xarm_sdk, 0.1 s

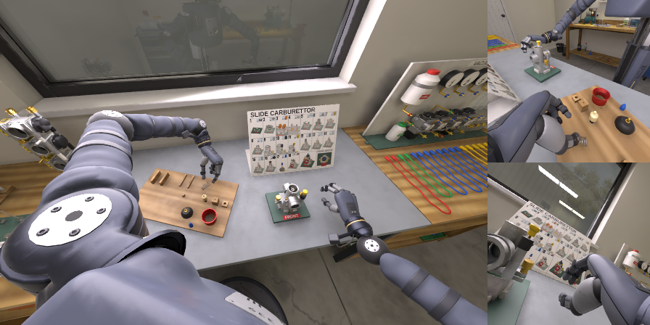R 566 -48 72, 50 51 -70, 63 34 70, 23, tips 15 28 124, 24 66 125, 6 66 126, -10 40 66, -21 39 60. L 386 389 71, -58 -9 -81, -17 99 1, 18, tips 15 -24 125, 15 -70 125, 6 -44 75, -10 -40 66, -21 -39 59. Base. Head 32 48. Camera 117 43 631, 56 36 -74, 54 -84 0
right.set_servo_cartesian([566.4, -47.8, 72.4, 135.1, -8.7, 126.8])
right.set_gripper_position(204)
right.move_thumb(14.7, 27.8, 124.1)
right.move_index(23.7, 65.7, 125.1)
right.move_middle(6.0, 65.9, 125.7)
right.move_ring(-10.2, 40.3, 66.1)
right.move_little(-21.2, 39.1, 59.5)
left.set_servo_cartesian([385.6, 389.3, 70.7, 179.0, -36.0, -169.9])
left.set_gripper_position(161)
left.move_thumb(15.1, -23.6, 124.5)
left.move_index(15.1, -70.1, 125.3)
left.move_middle(6.1, -43.5, 74.5)
left.move_ring(-9.8, -40.1, 65.8)
left.move_little(-21.4, -39.1, 59.4)
base.move(0.0, 0.0, 0.0)
head.move(32.4, 48.0)

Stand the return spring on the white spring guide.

right.set_servo_cartesian([566.1, -47.8, 72.6, 135.1, -8.8, 126.8])
right.move_thumb(14.2, 28.0, 124.1)
right.move_index(23.4, 66.4, 125.0)
right.move_middle(5.3, 66.3, 126.1)
right.move_ring(-10.1, 40.3, 65.6)
right.move_little(-21.6, 39.1, 59.6)
left.set_servo_cartesian([383.8, 405.4, 57.3, 179.8, -39.3, -173.1])
left.set_gripper_position(165)
left.move_thumb(15.2, -23.2, 124.6)
left.move_index(14.8, -70.5, 125.4)
left.move_middle(6.1, -43.5, 74.6)
left.move_ring(-9.7, -40.3, 65.6)
left.move_little(-20.9, -38.9, 58.6)
